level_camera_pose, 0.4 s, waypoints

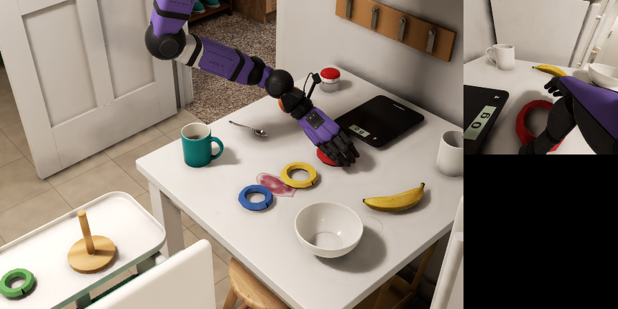R 261 966 1260, 50 85 16, 44 -9 -89, 93, tips 15 -19 117, 21 114 112, 4 116 116, -12 115 114, -29 110 92. Base. Camera 1001, -2 62 79, 100 3 0
R565741565550585516544491411093t500500500i500500500m500500500r500500500l500500500 B500500500

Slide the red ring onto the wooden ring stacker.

R566745565549585516544491411093i500498500m500499501
